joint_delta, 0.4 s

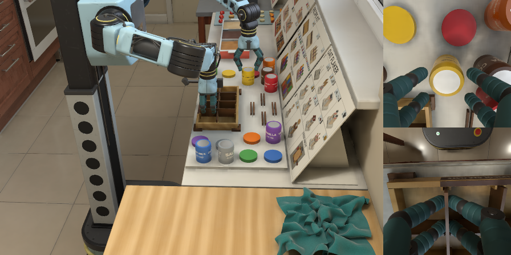R joints 85 31 -111 117 75 -71 0, 351 -69 814, 0 0 -100, 2 100 0, 0, tips 19 -8 130, 19 6 130, -19 7 130, -19 -7 131. L joints 85 48 -101 95 -95 76 49, 493 217 850, 0 0 -100, 100 0 0, 47, tips 19 31 131, 19 -31 131, -19 -32 131, -19 31 131. Torso joints 683. Base. Camera 480 -1524 1673, -11 84 -54, 99 10 -5

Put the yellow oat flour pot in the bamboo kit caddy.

R499493482495487517508500t500513493i500478487m500479488r500521487 L482492492486489480497501t500501500i500499500m500500500r500501500 T499 B500500500
